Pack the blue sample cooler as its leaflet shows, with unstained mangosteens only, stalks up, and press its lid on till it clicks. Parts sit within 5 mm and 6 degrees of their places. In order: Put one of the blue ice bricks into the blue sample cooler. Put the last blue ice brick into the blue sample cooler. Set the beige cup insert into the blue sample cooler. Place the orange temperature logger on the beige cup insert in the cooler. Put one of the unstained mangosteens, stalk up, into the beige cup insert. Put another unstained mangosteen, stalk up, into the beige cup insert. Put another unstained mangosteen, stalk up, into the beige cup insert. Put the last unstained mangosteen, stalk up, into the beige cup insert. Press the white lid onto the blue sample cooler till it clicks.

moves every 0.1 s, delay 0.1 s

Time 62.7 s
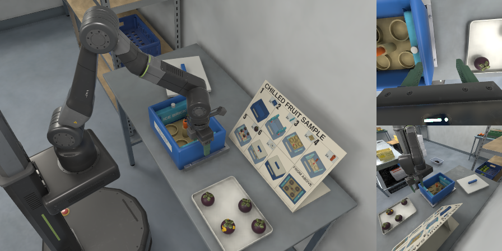C548 R513749441507600505550501413070e440630451

R508504450499501499500
R508505450
R506510453
R505516459
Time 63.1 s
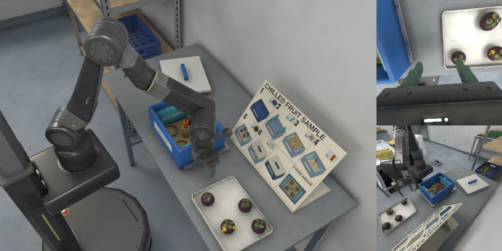C548 R517751419508600505549500413070e446633441

R504519470
R502518484
R500512495
R499505499
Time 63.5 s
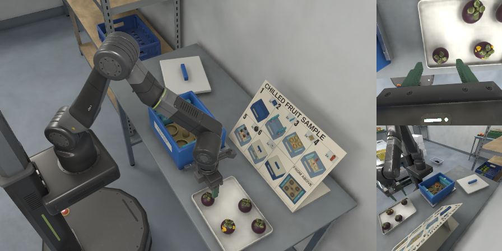C548 R519760405507600505549500413070e453639434

hold
hold
R499505500
R499512500
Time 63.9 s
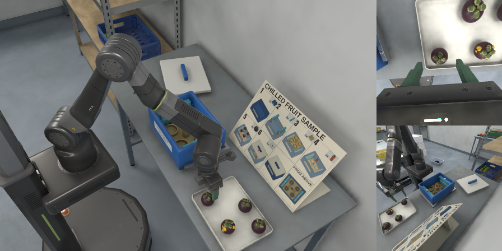C548 R519762405508600504549500413070e454640434

R500521500
R499527500
R499527500
R499523500
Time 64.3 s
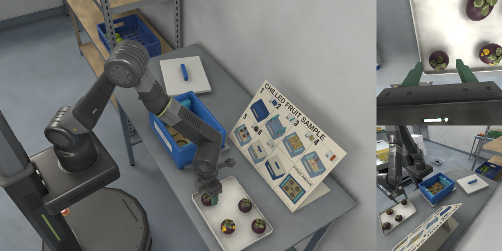C548 R519772405507600504549500413070e460645432

R499516500
R498510500
R498504501
R499501501
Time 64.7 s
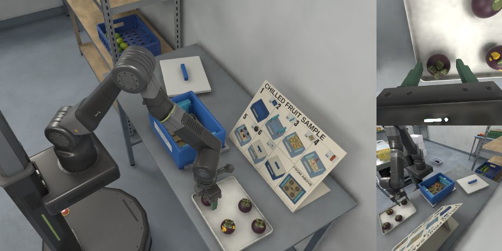C548 R519778405508600504549500413070e463647431

hold
R499499500500500500478
R499499500
hold
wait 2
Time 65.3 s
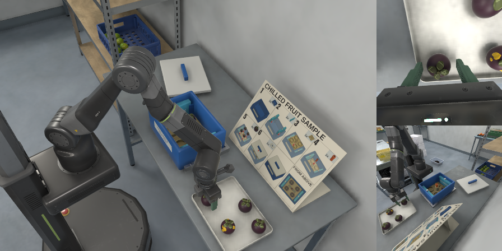C548 R519778405508600504549500413067e463648431

hold
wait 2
R499494500500500500495
R499487500
R499477501
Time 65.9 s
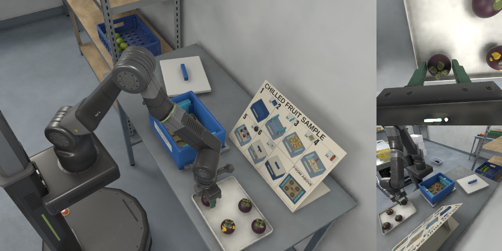C548 R519777405507600504549500413053e463647431

R499469502
R499460506
R498455511
R498456518
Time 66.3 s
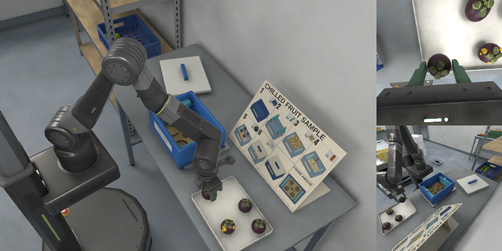C548 R519764406508600504549500413053e455641434

R498461525
R498468532
R497475538
R497482544
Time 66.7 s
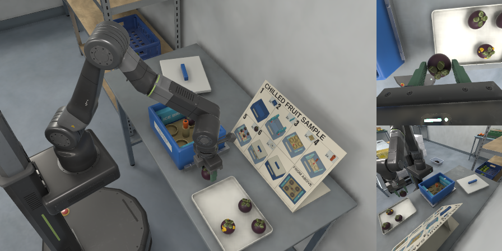C548 R518746418508600504549500413053e443632443

R496488549
R496493551
R496495551
R496496552
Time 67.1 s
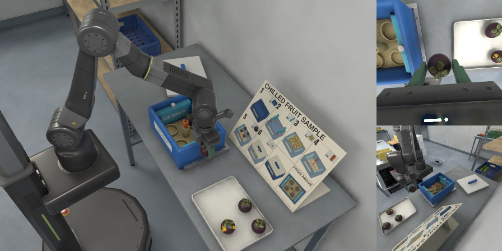C548 R517742437507600504549500413053e438629449

R496497552
R496498552
R496499551
R496504548
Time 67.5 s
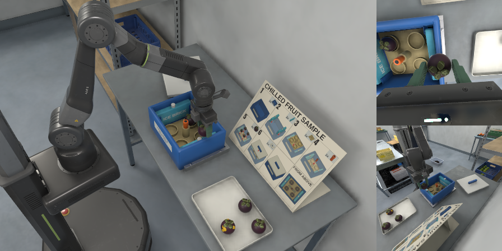C548 R516741460507600504549500413053e436629458

R497512543
R498523531
R498531518
R498536507
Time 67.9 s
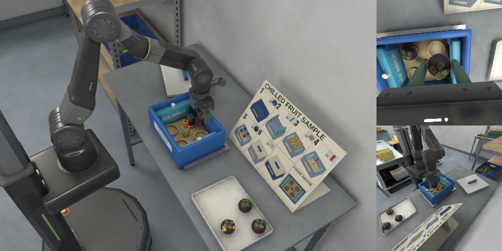C548 R515748479507600504549500413053e440632467

R499537501
R499535499
R499533499
R499527500
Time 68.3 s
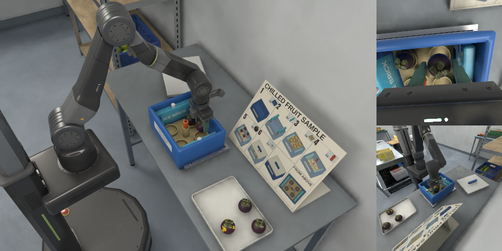C548 R515763480507600504549500413053e447637470

R499520500
R499514500
R499510499
R499505499
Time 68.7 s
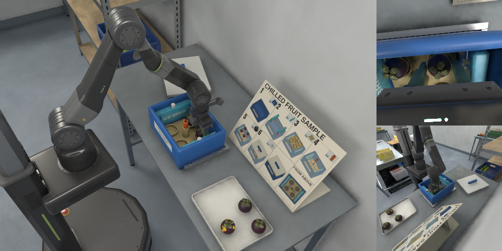C548 R515773480507600504549500413053e453641473

hold
hold
R499500500500500500510
R499500500500500500509
hold
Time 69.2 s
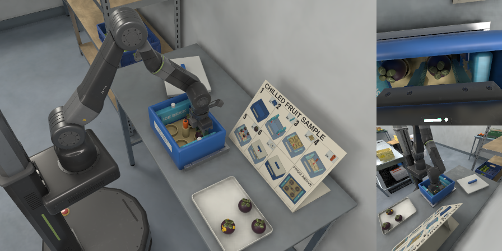C548 R515774480508600504549500413053e454642473

hold
hold
hold
R499494500
R499487500
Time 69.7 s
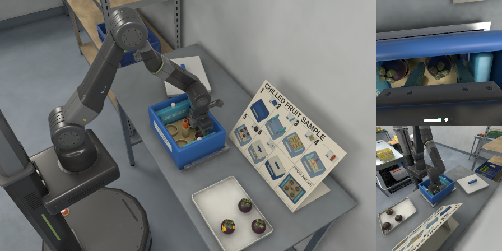C548 R515774480507600504549500413062e454642473

R499477500
R499467500
R500459497500500500509
R503455492
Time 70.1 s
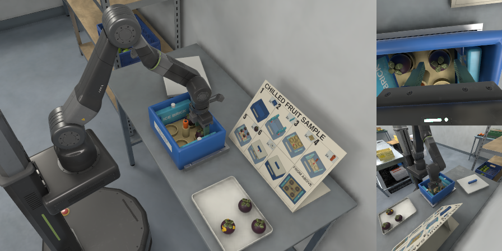C548 R515765480508600504549500413062e448638471

R506459486
R509468479
R513479471
R517489463
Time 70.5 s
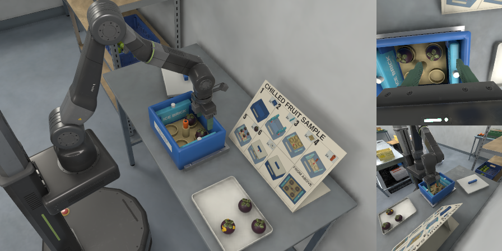C548 R517748474508600504549500413071e441632465

R519499457
R520506455
R520509454
R520510454
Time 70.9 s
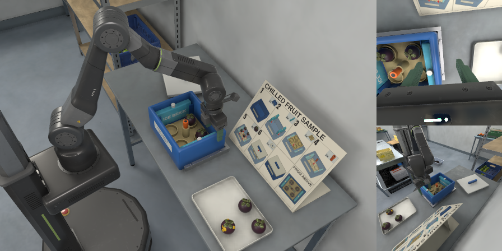C548 R526746456507600505549501413071e446634457

R520511454
R520511454
R520510454
R520510454
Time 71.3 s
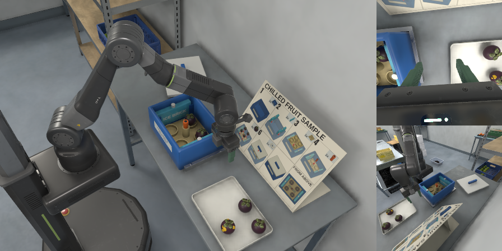C548 R536751436507600505549501413071e456640449

R520510455
R520511455
R519510456
R518509458
